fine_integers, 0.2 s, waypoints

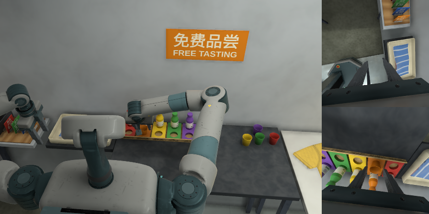R 648 -14 69, 50 0 -87, 0 100 0, 59. L 438 400 189, 18 0 -98, 98 -1 18, 59. Base. Camera -409 -211 1076, 77 7 -63, 8 -100 -1
64757,-1414,6935,12,26175,-35,5946,43781,40001,18850,21414,21167,1885,5898,0,0,0

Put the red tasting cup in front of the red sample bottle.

62867,-2077,10219,77,26177,-66,5946,43775,40010,18855,21418,21170,1903,5898,-2,-2,1
